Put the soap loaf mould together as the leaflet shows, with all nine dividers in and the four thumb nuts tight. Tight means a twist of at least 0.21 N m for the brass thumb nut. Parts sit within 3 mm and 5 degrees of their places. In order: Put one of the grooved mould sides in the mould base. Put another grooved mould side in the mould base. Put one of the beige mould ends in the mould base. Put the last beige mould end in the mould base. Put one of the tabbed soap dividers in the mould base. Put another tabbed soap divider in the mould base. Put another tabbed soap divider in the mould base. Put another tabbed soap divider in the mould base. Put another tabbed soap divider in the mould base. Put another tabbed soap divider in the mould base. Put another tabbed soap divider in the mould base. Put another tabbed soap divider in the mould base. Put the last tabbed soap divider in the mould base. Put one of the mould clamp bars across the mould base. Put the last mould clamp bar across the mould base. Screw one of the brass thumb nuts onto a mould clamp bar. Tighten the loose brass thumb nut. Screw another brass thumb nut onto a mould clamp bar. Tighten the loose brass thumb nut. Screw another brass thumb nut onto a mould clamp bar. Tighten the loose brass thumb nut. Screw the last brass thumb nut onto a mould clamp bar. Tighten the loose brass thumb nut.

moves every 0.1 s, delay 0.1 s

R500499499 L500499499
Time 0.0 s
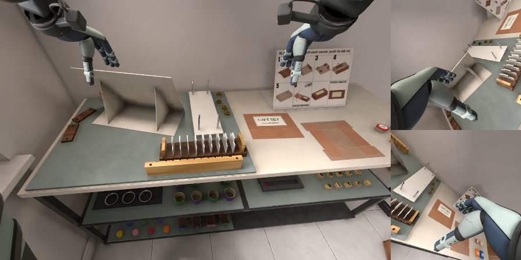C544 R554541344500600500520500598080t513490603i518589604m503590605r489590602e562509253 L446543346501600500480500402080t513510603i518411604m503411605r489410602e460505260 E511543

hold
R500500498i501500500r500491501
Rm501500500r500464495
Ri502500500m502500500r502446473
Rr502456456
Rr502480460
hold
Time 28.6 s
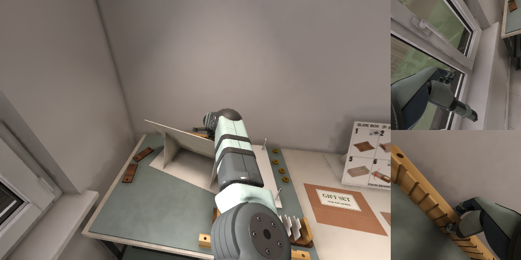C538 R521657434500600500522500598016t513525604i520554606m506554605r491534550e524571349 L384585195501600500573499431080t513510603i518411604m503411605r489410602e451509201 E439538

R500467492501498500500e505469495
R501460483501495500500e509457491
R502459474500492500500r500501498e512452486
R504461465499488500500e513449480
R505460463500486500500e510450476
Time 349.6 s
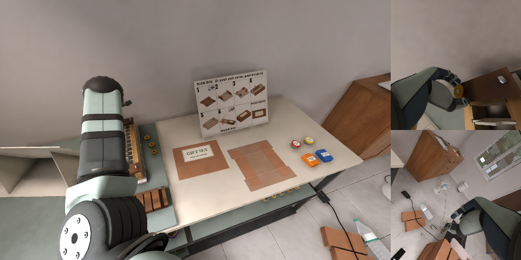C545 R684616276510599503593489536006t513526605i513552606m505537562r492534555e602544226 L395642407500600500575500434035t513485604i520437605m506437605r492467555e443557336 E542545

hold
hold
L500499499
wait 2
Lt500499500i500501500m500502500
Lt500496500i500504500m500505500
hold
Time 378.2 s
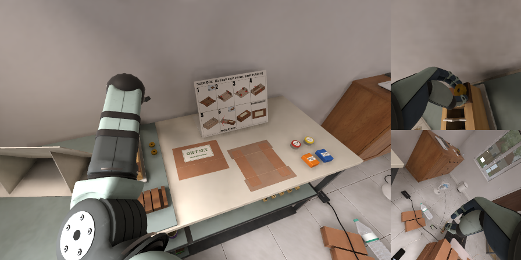C545 R684616276510599503593489536006t513526605i513552606m505537562r492534555e602544226 L415641414499600501576501434022t513478604i520444605m505443605r491464546e456557339 E542545

Li498507498
L500499499
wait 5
Lt500494499i500503499m500503499
Lt500499500i500501500m500501500
Lt500501500i500499500m500499500
hold
Lt500501500i500499500m500499500
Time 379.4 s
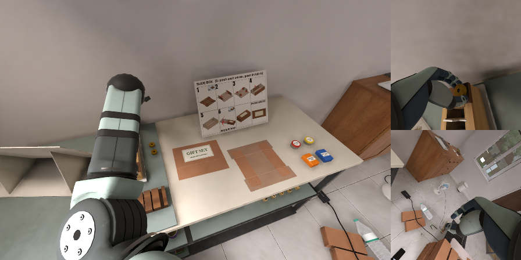C545 R684616276510599503593489536006t513526605i513552606m505537562r492534555e602544226 L415641414500600501576501435026t512481605i520443605m505442605r491464546e456557339 E542545

Li500499500m500499500
Lt500505500i500494500m500495500
Lm500495500r500501504
Lt500503500i500496500r501503505
Lr501502506
Lr500501505
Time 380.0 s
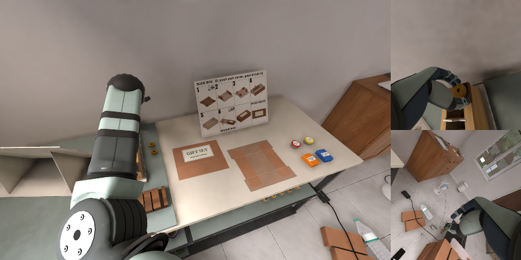C545 R684616276510599503593489536006t513526605i513552606m505537562r492534555e602544226 L415642414500600501576501435035t512485605i520437605m505437605r492466551e456557339 E542545

Lr500500504
hold
hold
L499498490
L498497477
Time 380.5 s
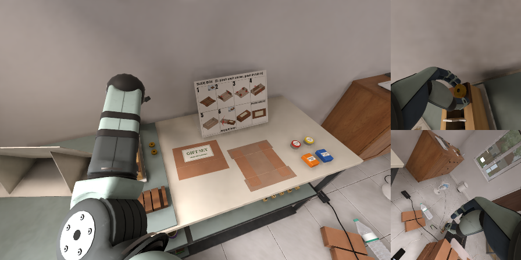C545 R684616276510599503593489536006t513526605i513552606m505537562r492534555e602544226 L415641412499600501576501434036t512485605i520436606m505437605r492466555e456555338 E542545

L500497478499500499500
L505498494
L509499509i500506500
L513499515500500500500i500508499
L517499515i501509499
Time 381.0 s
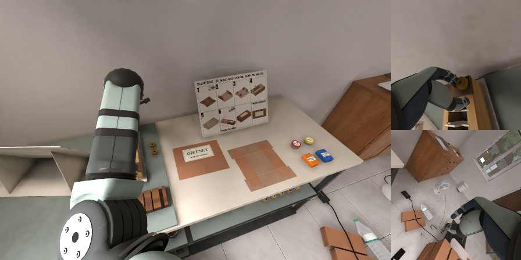C545 R684615276511599503593489535006t513526605i513552606m505537562r492534555e602544226 L417641412500600500576500435038t512485605i520432606m505436605r492466555e458554338 E542545

L520499513i500509499
L509499514m501504499
L488499517i500499500m501508499
L475499511i500497500m500504499
L480499498m500501500
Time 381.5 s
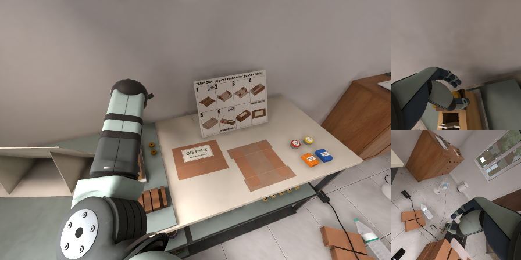C545 R684616276510599503593489536006t513526605i513552606m505537562r492534555e601544226 L415641420500600500576500435034t512485605i520439605m506438605r492466555e454563340 E542545

L489499489m500499500
L491498485
L489499485t494497499
L485499487t492495499
L492500484t492492499
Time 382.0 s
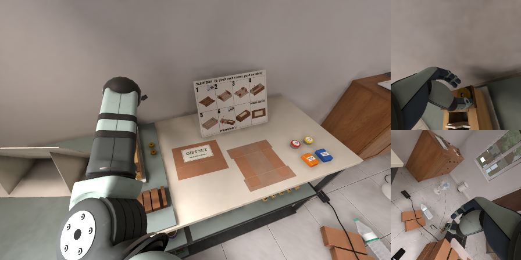C545 R684616276510599503593489536006t513526605i513552606m505537562r492534555e601544226 L409641414500600500576500435039t513489605i520438605m506437605r492466555e451558339 E542545

L508500475t494490499
L519499480t499496499
L518497496t502500500
L513498510t503502500
L515499516t502502501i501502500
